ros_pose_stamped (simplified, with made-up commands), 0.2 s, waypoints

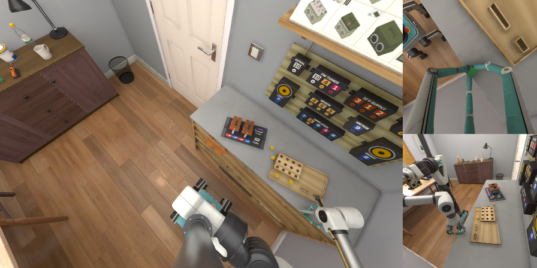R 389 -465 11, 0 0 -100, 41 -91 0, 21, tips 0 -12 197, 19 8 199, -17 8 199. Base. Camera 48 27 1043, 31 26 -91, 63 -77 -1
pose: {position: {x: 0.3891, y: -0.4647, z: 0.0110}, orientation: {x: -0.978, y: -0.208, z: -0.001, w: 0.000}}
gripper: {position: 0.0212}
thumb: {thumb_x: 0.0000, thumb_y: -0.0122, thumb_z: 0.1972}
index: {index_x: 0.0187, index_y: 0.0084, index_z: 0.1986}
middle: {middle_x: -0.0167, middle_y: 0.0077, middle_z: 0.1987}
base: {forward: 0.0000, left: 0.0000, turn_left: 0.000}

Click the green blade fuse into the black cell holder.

pose: {position: {x: 0.3966, y: -0.4715, z: 0.0202}, orientation: {x: -0.969, y: -0.248, z: 0.000, w: 0.001}}
gripper: {position: 0.0063}
thumb: {thumb_x: 0.0000, thumb_y: -0.0082, thumb_z: 0.1960}
index: {index_x: 0.0052, index_y: 0.0037, index_z: 0.1949}
middle: {middle_x: -0.0034, middle_y: 0.0022, middle_z: 0.1946}
base: {forward: 0.0000, left: -0.0001, turn_left: 0.000}
